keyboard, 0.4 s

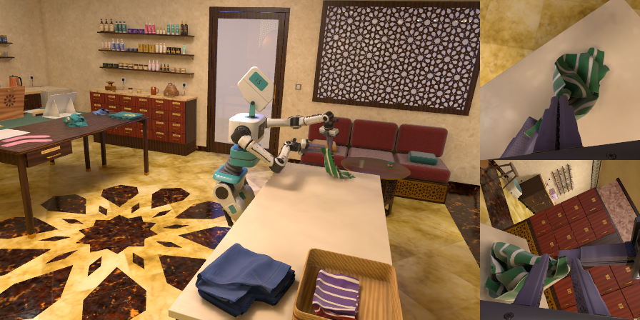R 632 651 2435, 100 3 7, 7 -85 -53, 36. L 689 646 2428, 24 94 24, 70 0 -71, 2. Base. Camera 857, 1 30 95, 100 -5 0

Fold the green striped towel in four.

R> d3 x36 L> x2
